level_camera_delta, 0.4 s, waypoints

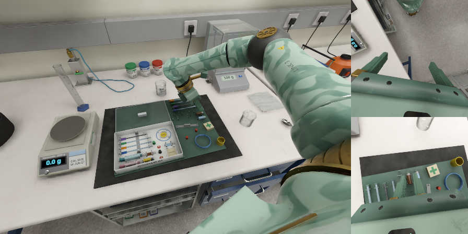R 108 449 480, 53 85 -4, 25 -21 -95, 19. L -462 270 -67, 1 100 0, -38 0 -92, 110. Base. Camera 508, 0 73 68, 100 0 0

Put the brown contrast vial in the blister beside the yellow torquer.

R499525500 L500500500 B500500500
